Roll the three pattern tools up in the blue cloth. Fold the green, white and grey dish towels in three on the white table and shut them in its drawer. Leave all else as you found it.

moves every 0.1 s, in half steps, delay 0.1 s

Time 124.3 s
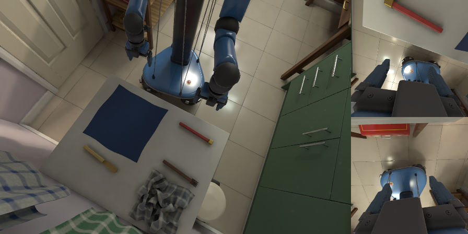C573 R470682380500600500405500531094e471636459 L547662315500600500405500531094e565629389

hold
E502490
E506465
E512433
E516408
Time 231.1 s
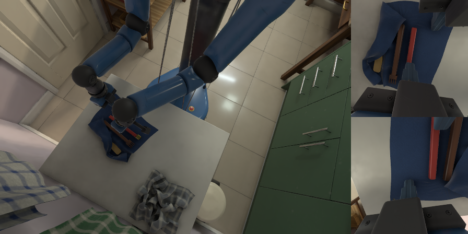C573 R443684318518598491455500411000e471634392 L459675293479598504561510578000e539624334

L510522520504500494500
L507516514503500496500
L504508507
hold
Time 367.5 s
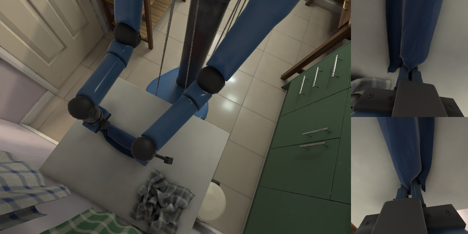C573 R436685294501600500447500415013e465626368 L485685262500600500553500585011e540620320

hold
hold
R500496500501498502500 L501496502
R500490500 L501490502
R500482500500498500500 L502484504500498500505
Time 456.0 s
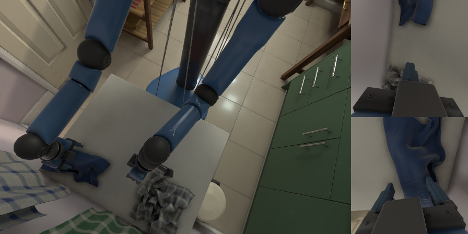C573 R409680260500600495468495405080e444613334 L472664240459585466540550577000e543644317

R501508502
R500510500
R500512500502500499500
R502516504
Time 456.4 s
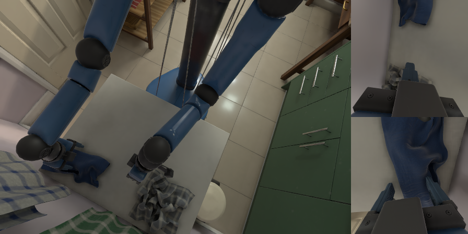C573 R409681260499600495468495405080e444611333 L472664240459585465539550577000e543644317

R501500502502500499500
hold
hold
R502500504
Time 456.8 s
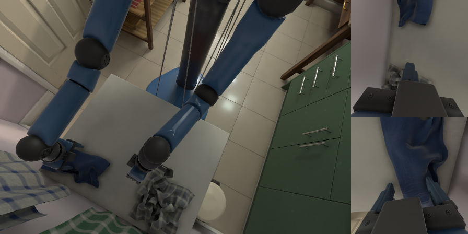C573 R409681259499600496468495405080e444611333 L472664240459585466540550577000e543645317

hold
hold
hold
R498488501497500499495
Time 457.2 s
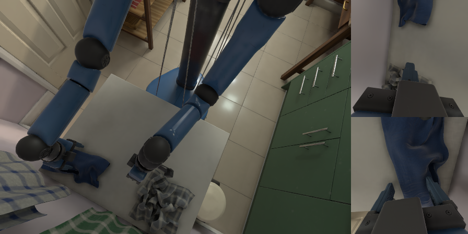C573 R409681260499600496468496405080e444611333 L472664240459585466540550577000e543644317

R498474496492500502479
R494470487485500505500
R493474481480502510461
R492486479477502512500
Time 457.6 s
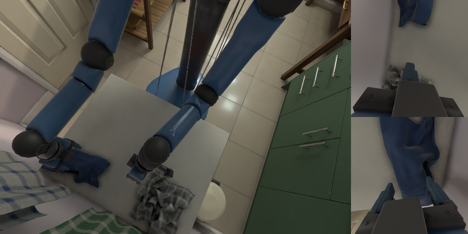C573 R408676258496599488468487406075e445617336 L472664240459585466540550577000e543644317

R491496478475500513460
R488500477475500513469
R490498476475500513468
R491500478475500513500
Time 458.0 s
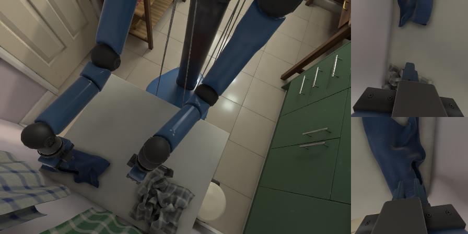C573 R406675253487594469470467411017e448626342 L472664240459585466540550577000e543644317

R490502476475500513490
R487508475480500510500
R486512473486500507500
R488514477489500505500
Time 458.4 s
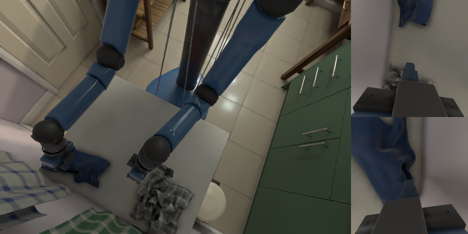C573 R403677247479587455473450417000e450631346 L472664240459585466540550577000e543644317

R491512482493500504500
hold
R499500498
hold
